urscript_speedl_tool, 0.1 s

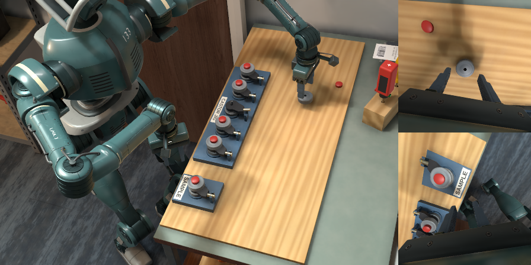R -234 1269 1002, 1 100 0, -97 1 -25, 37. L 187 1322 1300, -1 100 1, -51 0 -86, 63. Base. Camera 1390, -9 75 65, 99 12 0

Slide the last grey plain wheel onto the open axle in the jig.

speedl(in_tool([0.000, 0.000, 0.000, 0.00, 0.00, 0.00]), a=5) # right
rq_move(170) # right
speedl(in_tool([0.000, 0.000, 0.000, 0.00, 0.00, 0.00]), a=5) # left
rq_move(110) # left
set_base([0.000, 0.000, 0.00])
